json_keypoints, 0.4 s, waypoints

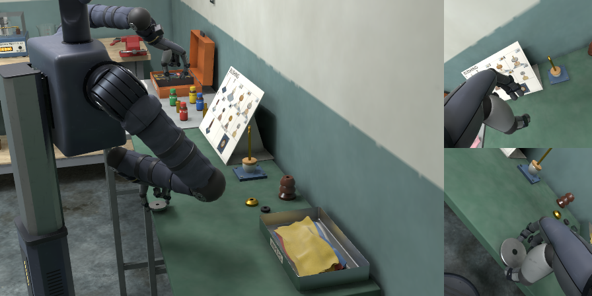R 246 16 20, 7 0 -100, 100 4 7, 34, tips 15 14 124, 15 81 125, 7 45 63, -10 42 56, -22 42 51. L 422 198 363, 0 -5 -100, -100 0 0, 33, tips 16 -22 125, 24 -71 126, 6 -71 126, -10 -40 66, -22 -39 59. Base. Camera -378 -1454 843, 47 80 -37, 86 -51 -2
{"right": {"points": [238.3, 15.6, 139.3, 219.5, 14.8, 17.8, 273.2, 16.9, 21.4], "thumb": [15.1, 14.1, 124.3], "index": [14.7, 80.9, 124.9], "middle": [6.6, 44.9, 62.7], "ring": [-10.4, 42.2, 55.9], "little": [-22.0, 41.7, 50.8]}, "left": {"points": [422.9, 204.2, 483.2, 395.7, 198.3, 363.5, 449.1, 198.5, 363.2], "thumb": [15.5, -22.4, 124.6], "index": [23.5, -70.7, 125.6], "middle": [6.3, -70.8, 125.5], "ring": [-9.8, -40.0, 65.9], "little": [-21.6, -39.0, 59.4]}, "base": [0.0, 0.0, 0.000]}

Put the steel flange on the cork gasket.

{"right": {"points": [394.9, 7.0, 164.0, 384.8, 5.9, 42.9, 423.1, 9.5, 45.8], "thumb": [15.9, 26.8, 123.0], "index": [15.9, 67.2, 123.7], "middle": [6.6, 45.0, 62.6], "ring": [-10.6, 42.4, 55.7], "little": [-21.6, 41.7, 50.7]}, "left": {"points": [422.9, 204.2, 483.1, 395.6, 198.3, 363.4, 449.1, 198.5, 363.1], "thumb": [15.4, -22.1, 124.6], "index": [23.9, -71.2, 125.6], "ring": [-9.9, -40.5, 65.7], "little": [-21.2, -39.2, 59.1]}}
